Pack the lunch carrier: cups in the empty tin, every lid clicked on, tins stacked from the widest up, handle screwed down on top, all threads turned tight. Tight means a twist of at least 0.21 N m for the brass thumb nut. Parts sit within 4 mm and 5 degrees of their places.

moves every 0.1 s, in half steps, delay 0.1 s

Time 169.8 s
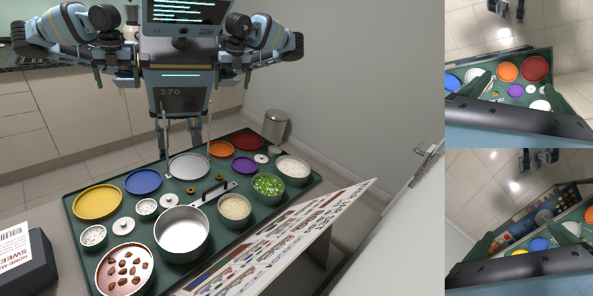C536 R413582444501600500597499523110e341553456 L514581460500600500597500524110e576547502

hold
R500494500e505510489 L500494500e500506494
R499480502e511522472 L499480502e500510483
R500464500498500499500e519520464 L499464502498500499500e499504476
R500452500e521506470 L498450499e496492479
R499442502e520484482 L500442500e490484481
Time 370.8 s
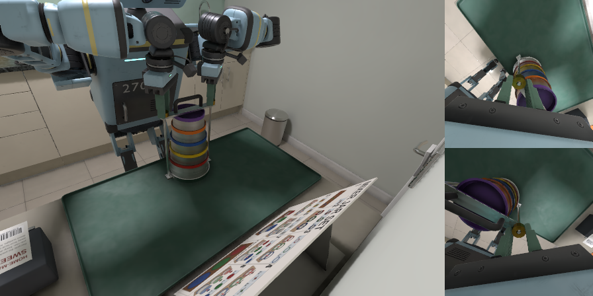C536 R464579394500600500484500401026e392524366 L496578420500600500485500401026e544533481

R501500499500526500500 L500500500500526500500
R501500499500540500500 L500500500500540500500
R500500500500554500500 L500500500500554500500
R500500500500560500500e496480510 L500500500500560500500
R500500500500560500500 L500500500500560500500e500510494
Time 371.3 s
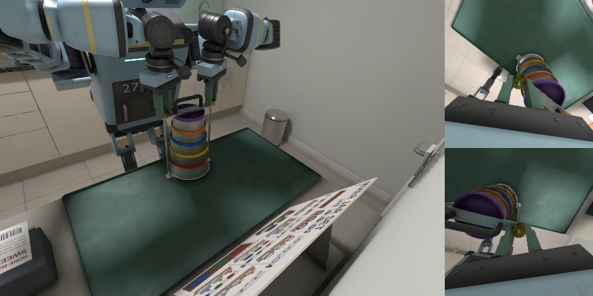C536 R464579394500600500455500411026e392523367 L496578420500600500455500411026e544536480

R500500500499560499500 L500500500500560500500
R500500500499556499500 L499500499500556500500
R500500500500542500500 L499500499500542500500
R500500500500528500500 L499500499500528500500
R500500500500520500500 L499500499500522500500e499498499
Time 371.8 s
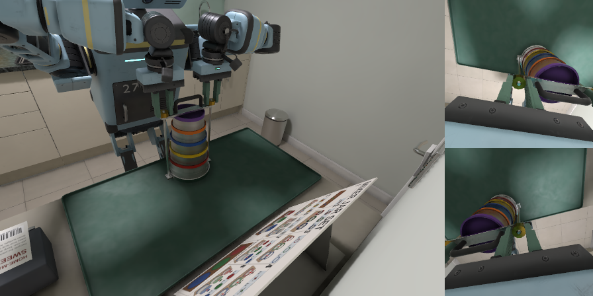C536 R464579394500600500418500443026e391519369 L496578421500600500418500443026e544539479

R500500500500520500500 L499500499500520500500
R500500500500520500500 L499500499500520500500
R500500500500526500500 L499500499500526500500
R500500500500540500500 L499500499500540500500
R500500500500554500500 L499500499500554500500
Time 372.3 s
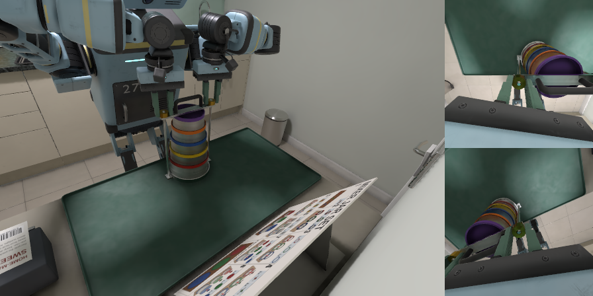C536 R464579394500600500408500461026e391517370 L496578421500600500408500461026e545540479

R500500500500560500500e500478514 L499500499500560500500e500508497
R500500500500480500500 L500500500500480500500
hold
hold
hold
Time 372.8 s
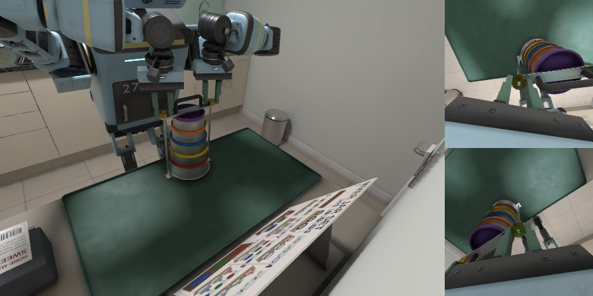C536 R464579394500600500404500471026e391516371 L496578420501600500405500470027e545540478

hold
R500500497500522500500 L499500501500522500500
R500500497500546500500 L499500501500546500500
R499500499500558500500 L499500501500556500500
R500500500499556501500 L499500501500554500500
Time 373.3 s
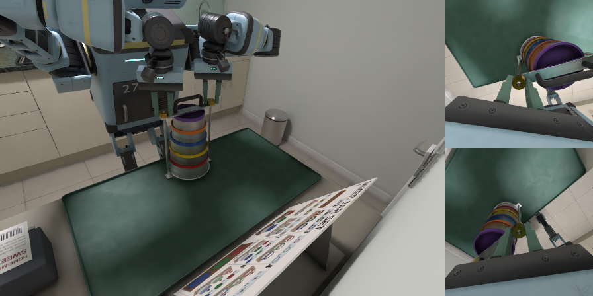C536 R464579393500600501400500491027e391515371 L496578420501600500400501490027e545542478

R499500501499536501500 L500500500500534500500
R500500500 L499500499500514500500
hold
hold
L499500499500500500510
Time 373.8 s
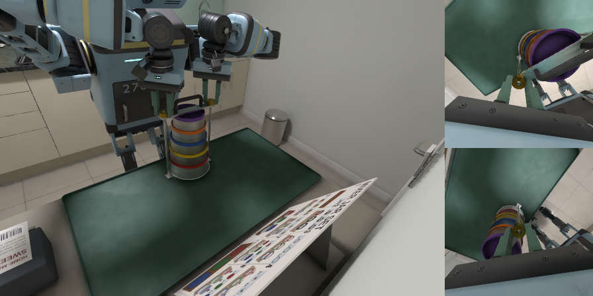C536 R464579394500600500401500512027e391513373 L496578421501600500401501511026e545543478

L499500499500500500508
hold
hold
R500500500500504500500 L500500500500502500500e500492503
R500500500500524500500 L500500500500522500500
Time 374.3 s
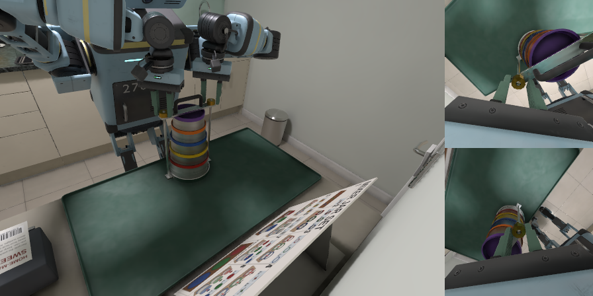C536 R464579394500600500401500512027e391513373 L496578420501600500401501512034e545543477

R500500500500546500500 L500500500500544500500
R500500500500556500500 L500500500500556500500
R500500500500554500500 L500500500500554500500
R500500500500536500500 L501500501500534500500
R500500500500482500500 L500500500500482500500
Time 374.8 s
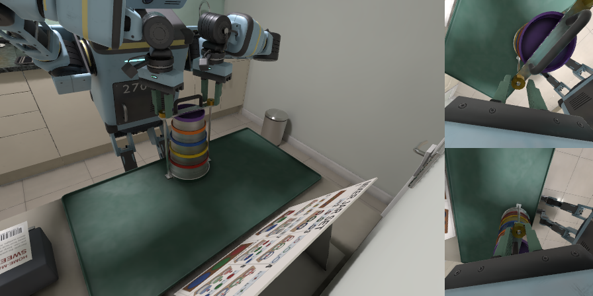C536 R464579394500600500413500549027e391511374 L496578421500600499413501549034e545545477

R500500500500472500500
R500500500
hold
hold
R500500500500514500500 L500500500500516500500
R500500500500530500500 L500500500500530500500
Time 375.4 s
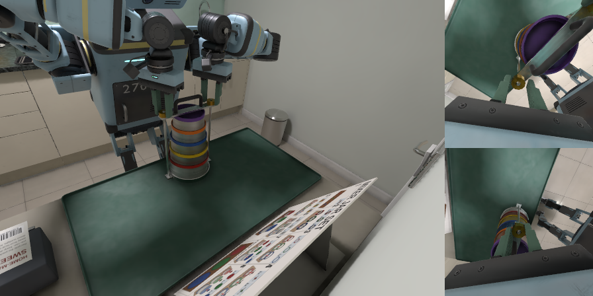C536 R464579394500600500408500539026e391512374 L496578420500600500408501539034e545545477

R500500500500538500500 L500500500500536500500
R500500500500536500500 L500500500500534500500e500500500
R500500500500524500500 L500500500500520500500
R500500500500510500510 L500500500500506500500
R500500500500504500509
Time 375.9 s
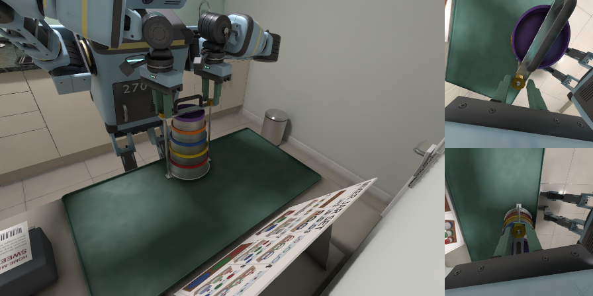C536 R464579394500600500421500561027e390510375 L496578420500600499422501562034e545546477

hold
hold
R499496499 L500496500
R493472493 L507472504
R483448486500500500524 L518448513500500500526e503490509
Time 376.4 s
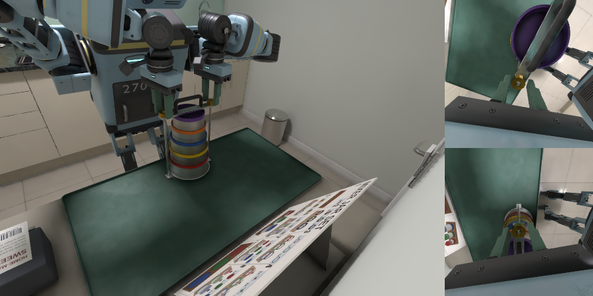C536 R464579394500600500422500562036e390510376 L496578420500600499422501562034e545546477

R458450468e448500489 L538450533e514528514
R439470454e430520473 L538476536e517542517
R455488462e451520478 L522496517e510524510
L504500501
hold
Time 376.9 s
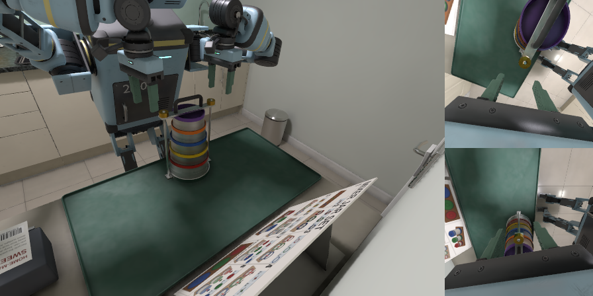C536 R454569386501600500422500562060e378511372 L503569426500600499422501562060e547549480

hold
hold
hold
hold
hold
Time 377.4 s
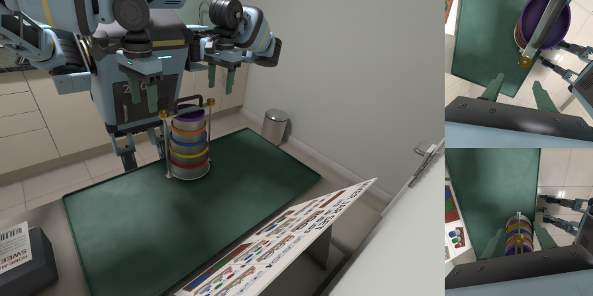C536 R454569385500600500422500562060e378511372 L503570426500600499422501562060e547550480

hold
hold
hold
hold
hold
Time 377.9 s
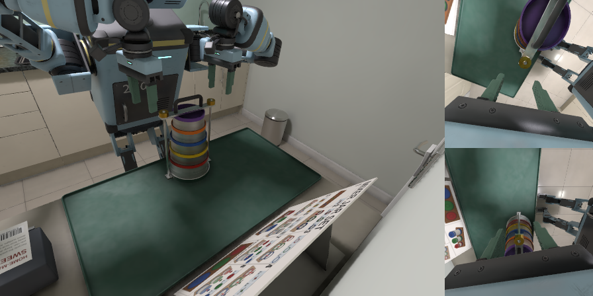C536 R454569385500600500422500562060e378511372 L503570426500600499422501562060e547549480

hold
hold
hold
hold
hold
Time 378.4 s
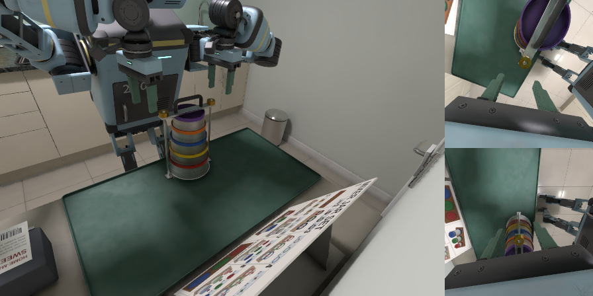C536 R454569385500600500422500562060e378511372 L503570426500600499422501562060e547549480

done
